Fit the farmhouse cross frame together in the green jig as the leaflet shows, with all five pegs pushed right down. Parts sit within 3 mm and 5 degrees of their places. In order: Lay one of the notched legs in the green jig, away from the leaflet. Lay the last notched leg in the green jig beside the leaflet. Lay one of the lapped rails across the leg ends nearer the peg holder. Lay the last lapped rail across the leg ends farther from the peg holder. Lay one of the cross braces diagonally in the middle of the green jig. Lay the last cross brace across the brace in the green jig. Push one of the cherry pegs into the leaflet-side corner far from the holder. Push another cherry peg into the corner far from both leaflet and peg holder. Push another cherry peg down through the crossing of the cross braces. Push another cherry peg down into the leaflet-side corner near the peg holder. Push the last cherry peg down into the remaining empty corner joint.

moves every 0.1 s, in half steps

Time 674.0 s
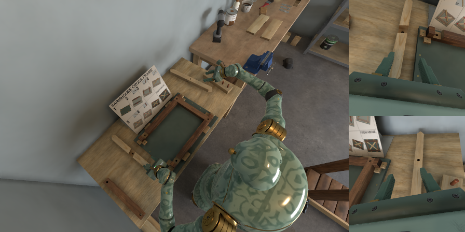C564 R547729441422557525531500595060e643706379 L449741291440564548562500578057e483738200

hold
hold
L483504475
L465508449
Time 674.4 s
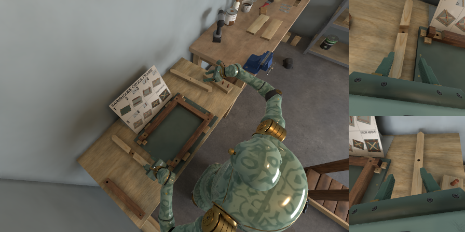C564 R547729441422557525531500595060e643706379 L447741289440564548562500578057e483737197

L448514424
L440516413500498500500e507440396
L435516406e513430397
L435516406e513422405
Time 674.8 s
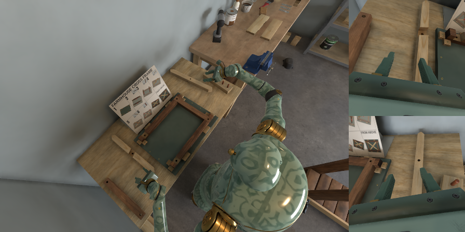C564 R547729441422557525531500595060e643706379 L435744272440564548562500579057e484725177

L435516406e512414417
L435516406e512410429
L434516408502498502500
L438514410
